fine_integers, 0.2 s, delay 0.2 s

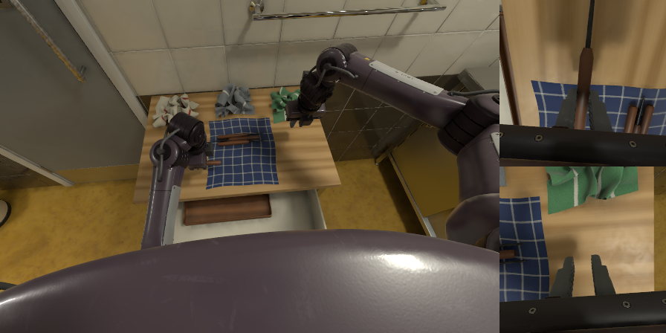R 579 -225 216, 26 0 -97, 0 -100 0, 22. L 475 109 185, 12 0 -99, 99 -5 12, 15. Base. Camera 120 -8 787, 47 -5 -88, -11 -99 0
57912,-22523,21586,-31110,69,-4118,2161,47486,10851,18506,22125,21060,1408,1461,0,0,0

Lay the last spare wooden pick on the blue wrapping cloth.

57940,-22522,21556,-31109,70,-4113,2161,51696,4996,18703,21755,21034,1634,49,-2,-2,-1
